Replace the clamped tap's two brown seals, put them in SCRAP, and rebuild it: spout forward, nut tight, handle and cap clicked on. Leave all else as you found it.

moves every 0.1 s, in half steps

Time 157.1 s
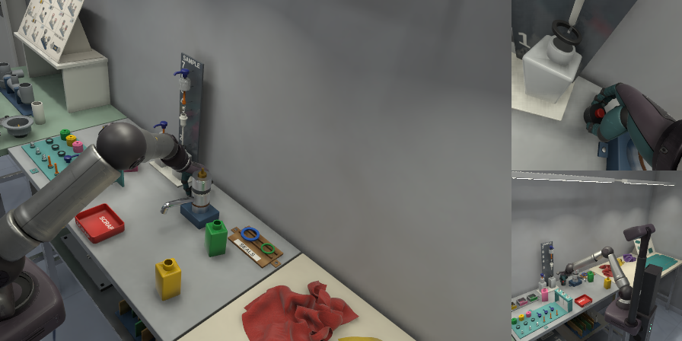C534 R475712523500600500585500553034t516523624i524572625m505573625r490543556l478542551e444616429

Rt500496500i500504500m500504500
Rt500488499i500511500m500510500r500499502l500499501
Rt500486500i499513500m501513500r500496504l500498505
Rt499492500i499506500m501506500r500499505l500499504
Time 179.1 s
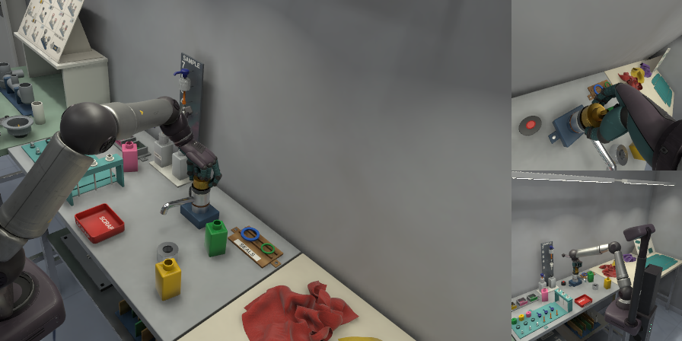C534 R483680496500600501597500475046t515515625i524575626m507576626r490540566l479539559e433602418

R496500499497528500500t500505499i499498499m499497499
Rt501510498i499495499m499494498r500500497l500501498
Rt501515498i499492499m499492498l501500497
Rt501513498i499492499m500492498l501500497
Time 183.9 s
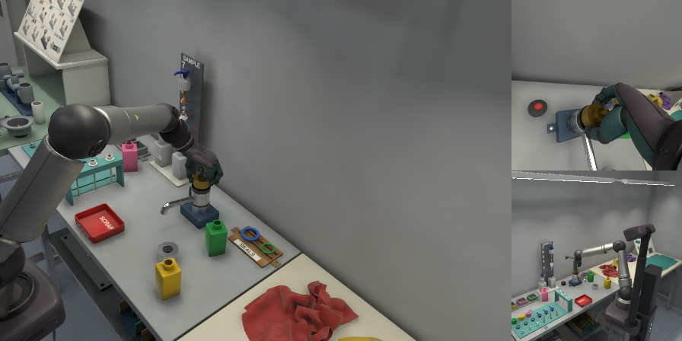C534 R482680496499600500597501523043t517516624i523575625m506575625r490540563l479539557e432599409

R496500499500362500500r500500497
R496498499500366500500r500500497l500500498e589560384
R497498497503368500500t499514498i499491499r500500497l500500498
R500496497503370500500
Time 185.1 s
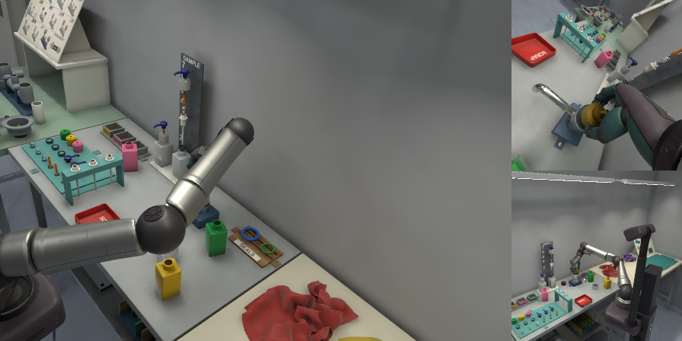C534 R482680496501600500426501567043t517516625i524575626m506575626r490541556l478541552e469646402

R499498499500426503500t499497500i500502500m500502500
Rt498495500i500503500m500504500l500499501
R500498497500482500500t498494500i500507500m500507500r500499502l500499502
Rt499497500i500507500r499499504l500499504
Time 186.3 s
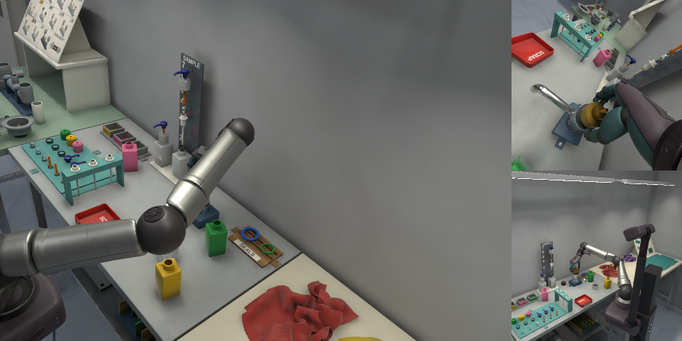C534 R483680496500600499434501575057t515511625i524583626m506583626r490541566l479540559e469646401

R497498497501638499500l500500501
R496498499503640500500e447390400
R496498499503640500500
R496500499503638500500e396338482
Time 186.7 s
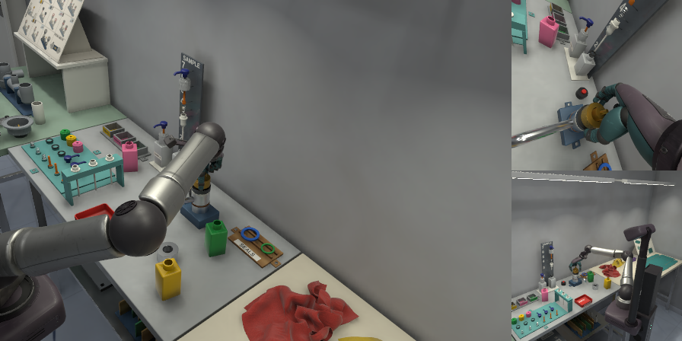C534 R482680496500600498506502600057t515511625i524583626m506583626r490540566l478539559e463630384

R496500499501636499500
R497500500501634499500e358340572
R499498499503634497500
R501494499503636497500e383410610
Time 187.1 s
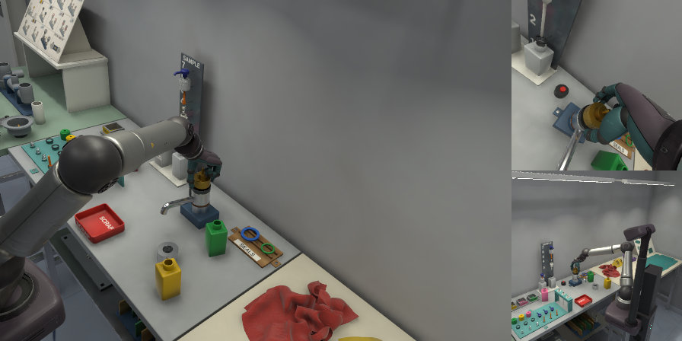C534 R482681496498600498573502569057t515511625i524583626m506583626r490540566l478540559e442604392

R501492499503638497500t500503500i499497500m500496500
R501490499501640496500t500504500i499495500m500494500e456488613
R501492499501640496500t500504500e484514614
R499494499498622496500t499504500i500495500m500494500e502528603
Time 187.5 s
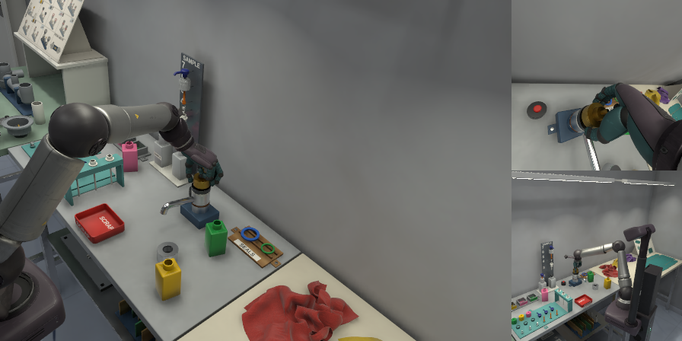C534 R482680496499600501600501498048t515514625i523578626m506577626r490540566l478540559e431599410

R499496499497596497500t499504500i500495500m500494500
R496498499499546499500t500499500i500494500m500499500
R497500497499496499500t501500500i500499500m500498499
R497500497500442500500t501506499i500497499m500495498
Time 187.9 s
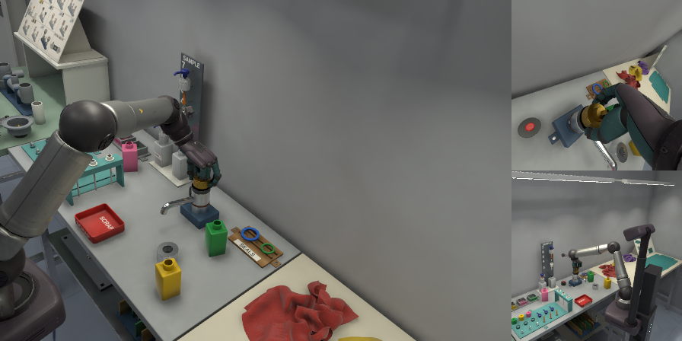C534 R483680496500600500596500471047t515514625i524575626m506577626r490540566l478540559e432601419

R497500497499400501500t501512498i500494499m500493498r500500497l500500498e497474419
R497498500499374501500t500515498i499492499m500491498l501500497
R496498499500364500500t500514498i499492499r500500497e524494388
R496498499500362500500t500514498i499491499m500491498r500500497l501501498
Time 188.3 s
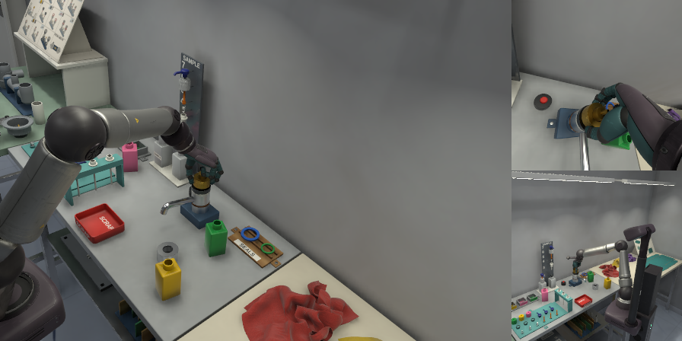C534 R482680496499600499592501540044t516516624i524575626m506575625r490540563l479540557e432598405

R496498499503366500500r500500497l501500498e584554384
R499498499503368500500l500500498
R499498499504368501500i499491498r500500497l500500498e637636400
R500496497503366500500
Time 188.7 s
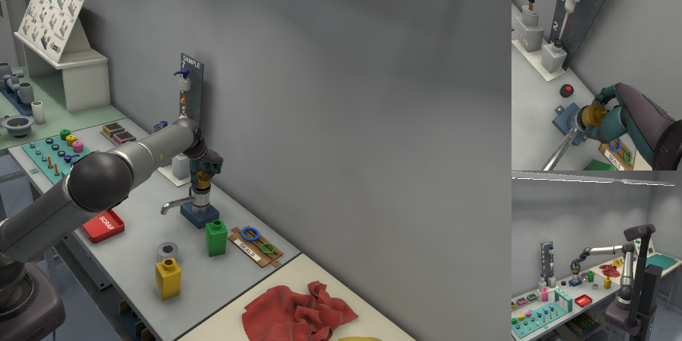C534 R482680496500600499541501591043t515516624i524574625m506575625r490540559l479540554e447609388

R500496497501362501500t501515498r500501497l500501498e631682467
R500496497501360501500
R500498497503360503500
R500498497503358503500t499515497i499493499r500501499l500501498e554618602
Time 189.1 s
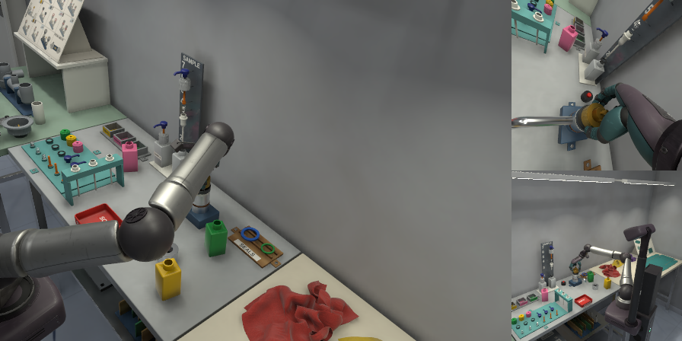C534 R482680496501600499465501594043t517516625i524574625m506575625r490541557l478541552e466636387

R500498497501358501500
R499498499500370503500t499508499i500496499m500496499l500500499
R499498499499394501500t500499500i500499500m500499500r500499501l500499501
R499498499499438501500t500497500i500502500m500502500
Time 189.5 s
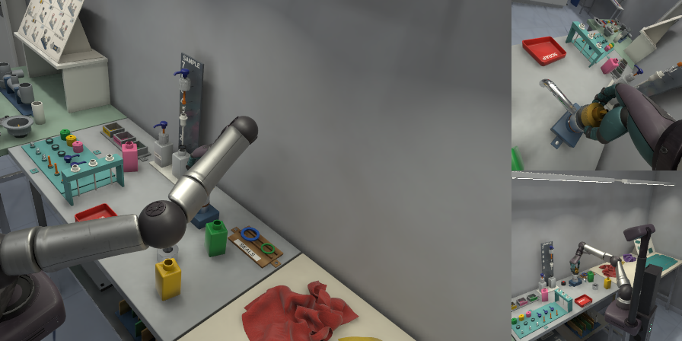C534 R482680496500600500413500550046t518515624i524576626m506575626r491541557l478541552e469647407

R499496499500490500500t499496500i500504500m500504500e500506518
R500498497499544499500t498494500i500507500m500508500r500500502l500500502e507496450
R500498497499588499500t498497500m500506500r500500504l501498503
R500498497500618500500t499499500i500503500r500499504l501499505
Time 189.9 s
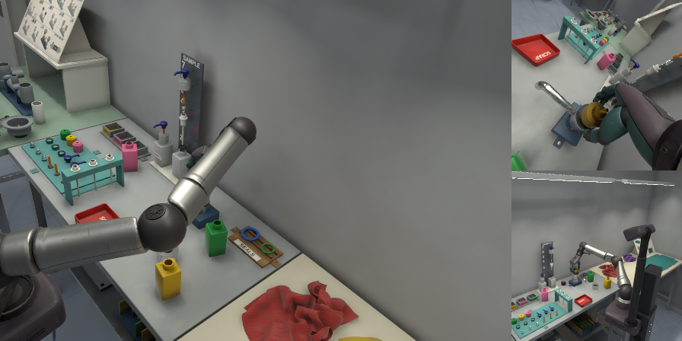C534 R483680496501600499427501569057t516510624i524582626m506582626r491540560l478539554e469647404

R497496497500634500500t499501500r500498503e479432369
R496498499503640500500r500500502l500500503
R494498500503640500500r500500502
R496500499503640500500t500501500l500500502e406344462
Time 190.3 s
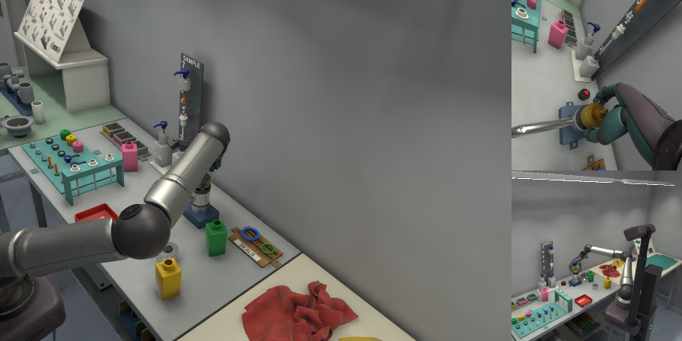C534 R482680496500600499496501600057t515511625i524582626m506583626r491539563l478539558e464633385

R496500499503638500500r500500502
R497502500501636499500
R497500500501634499500e355352591
R500496497503634497500r499501501
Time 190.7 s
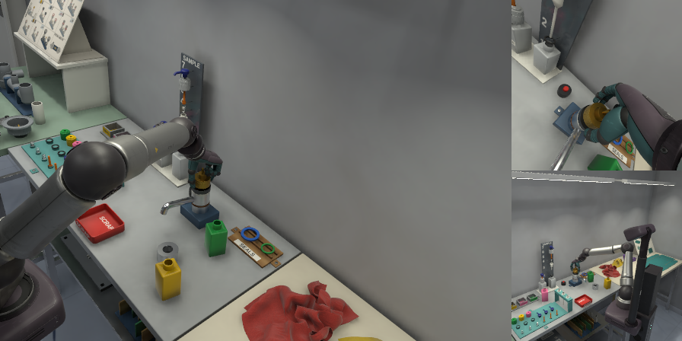C534 R482681496498600498566502575056t515511624i524582626m506583626r491539565l479539559e444606391

R503492497503636497500e399434611
R503490497501640496500t500505500i500495500m500495500e436470614
R503490500501642496500e473504615
R500492500498634496500t500505500i500495500m500495500e494522612
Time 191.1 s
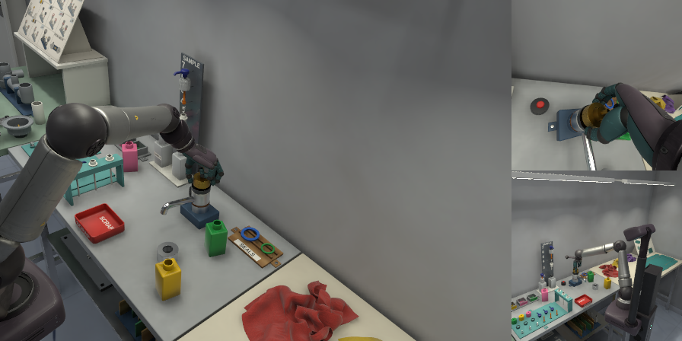C534 R482680496499600501600501508048t515515625i524578626m506579626r490540566l478539559e431598408

R499494499498610496500t500504500i500495500m500494500e504530595
R497498497497580497500t500499500i500495500m500494500
R497498497499546499500t500499500i500499500m500499500
Rt500506499i499498499m500497498
